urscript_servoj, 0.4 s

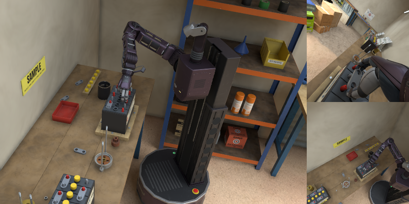R joints 116 38 -109 120 92 -44 25, 431 4 1000, 0 0 -100, 50 87 0, 57, tips 13 5 105, 20 73 105, 4 76 105, -8 35 47, -18 35 43. Torso joints 605. Base. Camera 902 1306 2011, -35 -72 -59, -93 35 13
servoj([2.0311, 0.6587, -1.9000, 2.0945, 1.6060, -0.7604, 0.4310])
rq_move(75)
set_thumb([0.013, 0.005, 0.105])
set_index([0.020, 0.073, 0.105])
set_middle([0.004, 0.076, 0.105])
set_ring([-0.008, 0.035, 0.047])
set_little([-0.018, 0.035, 0.043])
set_torso([0.605])
set_base([0.000, 0.000, 0.0000])

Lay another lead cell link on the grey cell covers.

servoj([2.0147, 0.6603, -1.9079, 2.0989, 1.5807, -0.7482, 0.4399])
rq_move(122)
set_thumb([0.014, 0.035, 0.100])
set_index([0.018, 0.058, 0.104])
set_middle([0.005, 0.058, 0.102])
set_base([0.000, 0.000, 0.0001])
